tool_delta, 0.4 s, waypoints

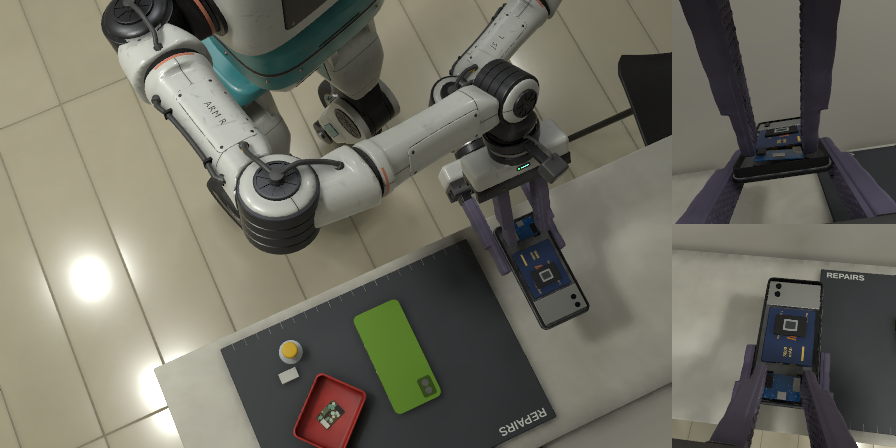R 266 1073 270, 27 87 -42, -91 9 -40, 37. L 279 1107 243, 41 1 -91, -91 0 -41, 76. Camera 1218, 0 97 25, 100 0 0

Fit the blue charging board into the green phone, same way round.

R500502502495508496494 L500500500500500500484
